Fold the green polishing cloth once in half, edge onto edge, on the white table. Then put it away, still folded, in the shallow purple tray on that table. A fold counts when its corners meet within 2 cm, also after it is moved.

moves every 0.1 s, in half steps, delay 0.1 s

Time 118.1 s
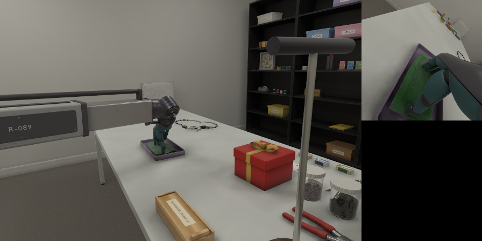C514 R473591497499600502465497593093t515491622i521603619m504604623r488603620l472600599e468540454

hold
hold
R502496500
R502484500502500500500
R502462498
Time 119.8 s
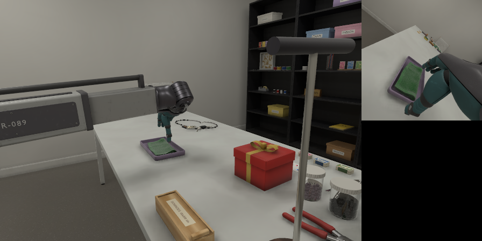C514 R481566473490596526466472590093t515490622i521603619m504604623r488606620l472601598e477526424

hold
hold
hold
hold
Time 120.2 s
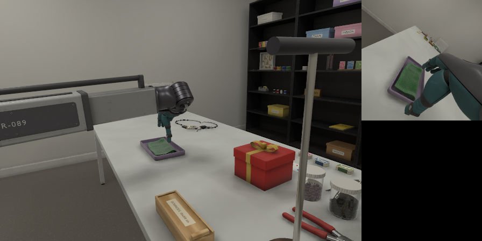C514 R481567473490596527466472590093t515490622i521603619m504604623r488606620l472601598e477526424

hold
hold
hold
hold
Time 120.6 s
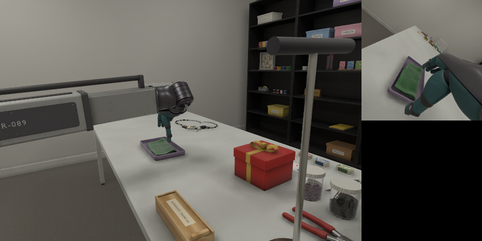C514 R481567473490596526466472590093t515490622i521603619m504604623r488606620l472601598e477526424

done
